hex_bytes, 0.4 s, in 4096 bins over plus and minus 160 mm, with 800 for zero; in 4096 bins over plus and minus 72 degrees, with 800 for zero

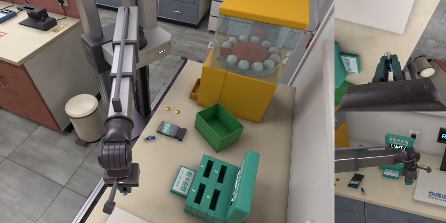R -126 680 291, 0 100 0, -100 0 0, 13. Camera 1615, 1 75 67, 100 -1 0

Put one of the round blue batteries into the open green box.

8017FF7C3800800800FEA
